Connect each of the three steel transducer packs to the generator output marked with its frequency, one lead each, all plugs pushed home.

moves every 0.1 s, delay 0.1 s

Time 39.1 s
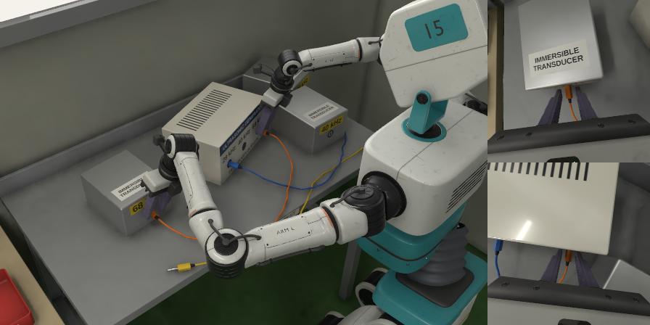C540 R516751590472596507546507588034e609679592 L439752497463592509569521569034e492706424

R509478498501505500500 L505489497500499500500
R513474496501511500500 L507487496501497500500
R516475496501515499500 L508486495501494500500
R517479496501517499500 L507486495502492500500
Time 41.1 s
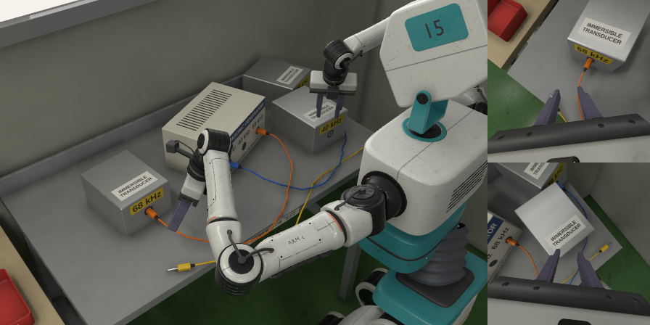C540 R567729581504594533599500485044e632649587 L458740477459591497512509599044e498701409

R532509499501519498500e512497501 L514505484502489500500
R531510500501519499500e511498502 L514506483503490500500
R530512500501518499500e511499503 L513507483503490500500
R529514500501518499500e510501503 L512508484502490500500
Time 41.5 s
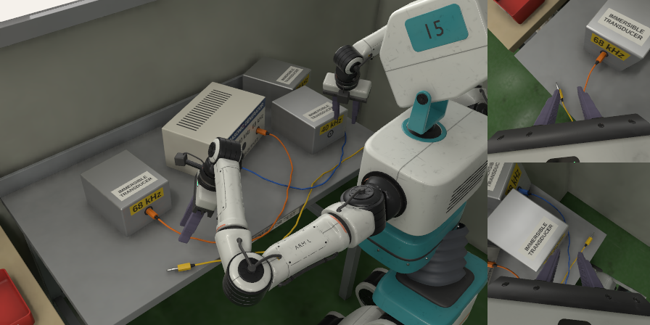C540 R582733581515594531590500457044e638648587 L464742470459591494495505600044e503699402

R528517502501519499500e509503504 L510509487502490499500
R526519504501519499500e507504505 L508509489502491499500
R522520504500517499500 L505509491501493500500
R518521504500515499500 L502508494501495500500
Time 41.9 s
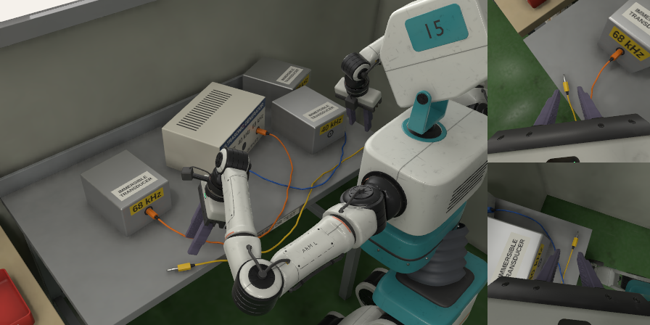C540 R594740582524593527574500433044e642649589 L468746463461592491480501598044e507698397

R513518504501510499500e501512509 L499507497501496500500
R507514503501505499500e501515512 L498506498
R503507502500502500500 L499503499
R501502501
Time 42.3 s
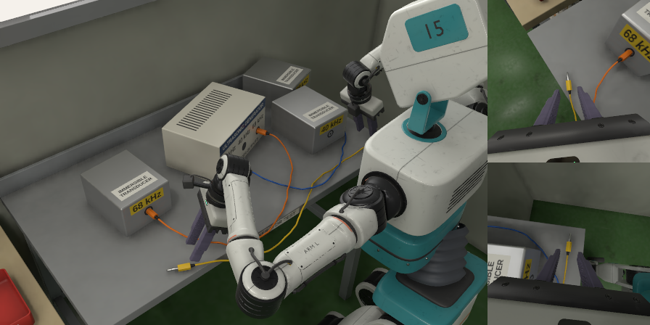C540 R600748583530593523562500422044e643654593 L468749462461591490474500597044e508697395

R500500500500500500500
hold
R500501500 L499501500500500500490
R502508501 L497507499
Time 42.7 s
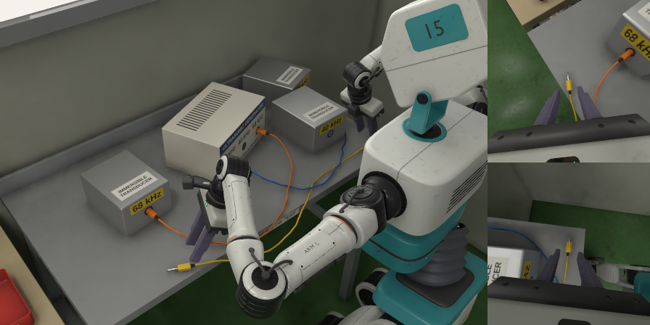C540 R600749583530593523562500421044e643654594 L468749461461591490475500597044e509697395

R505515503500499500500e502514510 L494515498
R508523506e504523515 L491523497500501499500
R510528507500499500500e505526516 L489527498
R508523506e504522512 L491522498
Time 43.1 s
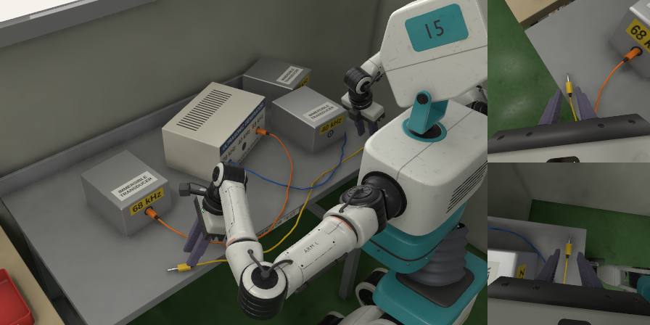C540 R602755585530593523563500422044e644660598 L466756461461592490475500597034e509697394

R504515504e503515508 L494514499
R502507501e502508504 L497506499
hold
R500500500 L500500500
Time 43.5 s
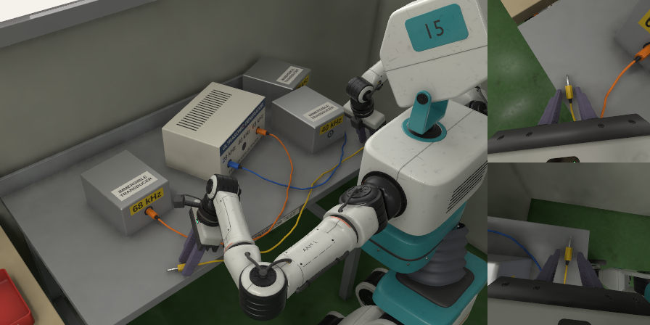C540 R605763587529593524563500422044e645667601 L463763460462592490475500597034e509697394

R500500500500500500460 L500500500500500500466
R500500500500500500460
R500500500500500500460
hold
R500500500500500500478
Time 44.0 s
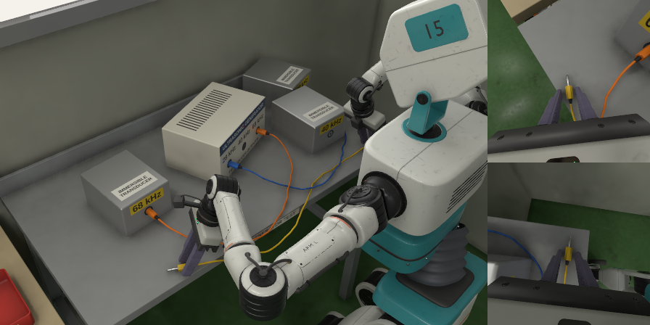C540 R605763587529593524563500422023e645667601 L463763460462592490475500597033e509697394

hold
hold
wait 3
R499498500500498500500 L501492502500501500500
R497495499500495501500 L503484504501502500500
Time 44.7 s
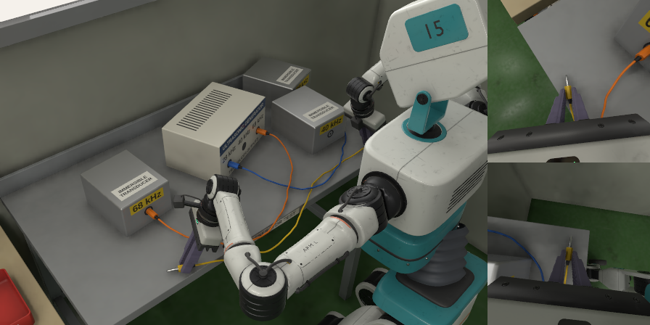C540 R605763587529593524563500423016e645667601 L463762460462592490475500597015e509697394

R495492498500490501500 L508474509501504500500
R493491497500486501500 L514468516501506500500
R491491497500484502500 L521468525502507500500
R491492496500482502500 L525471533502507500500
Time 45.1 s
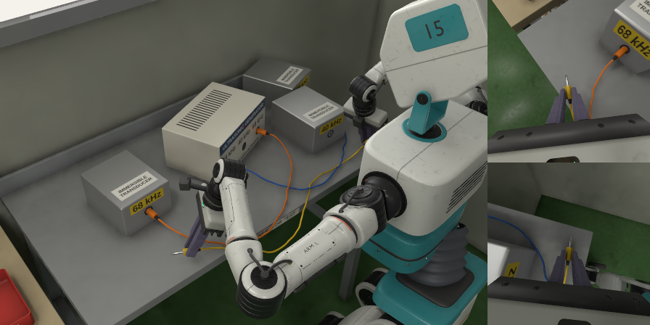C540 R602759586523593528576501435016e646666601 L468750466461592495483498598015e508697395

R492493496500482502500 L528476538502508499500
R492493496500482502500 L529482541502508499500
R491494495500482502500e505495498 L529487542502507500500e476505541
R491495495500482502500e504495498 L529490543502507500500
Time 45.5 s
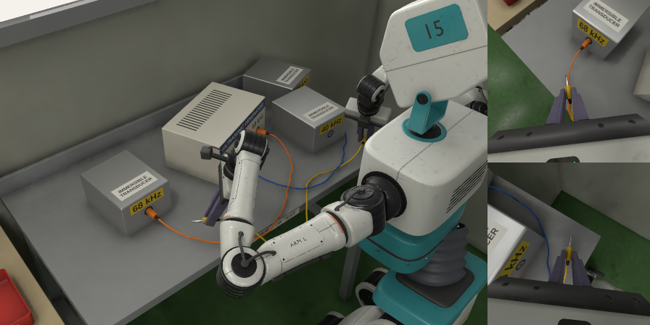C540 R598756584511594534591504458016e648664600 L480740483461592503494495600015e499701408

R492496495500482501500e506498500 L529492544502508499500e482497545
R491496495500482502500e508500500 L529495545503508499500e486489544
R491496495500482502500e509500500 L528496546503507499500e490482542
R491496495500482502500e509501501 L528498546503507499500e493477541
